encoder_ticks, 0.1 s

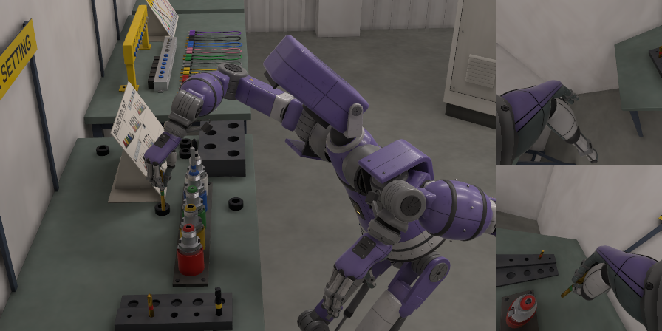R joints 142 64 -98 114 84 -61 32, 535 -200 283, 7 3 -100, 92 38 7, 0, tips 15 40 123, 24 56 125, 6 51 124, -11 43 55. L joints 103 117 -47 128 98 -73 27, 335 429 322, 0 0 -100, -99 -17 0, 96, tips 15 12 123, 21 -106 124, 4 -106 125, -13 -107 122. Torso joints 385. Base. Camera 923 1281 1217, -34 -79 -50, -91 40 -1
3668,2772,932,3340,3000,1351,2409,0,15,40,123,24,56,125,6,51,124,-11,43,55,3225,3383,1512,3501,3160,1212,2350,96,15,12,123,21,-106,124,4,-106,125,-13,-107,122,385,0,0,2048

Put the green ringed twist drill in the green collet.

3685,2892,957,3406,3037,1321,2348,0,17,51,119,22,47,122,6,50,124,-10,43,56,3224,3383,1512,3501,3159,1212,2350,96,15,12,123,21,-106,124,4,-106,125,-13,-107,122,385,0,0,2048
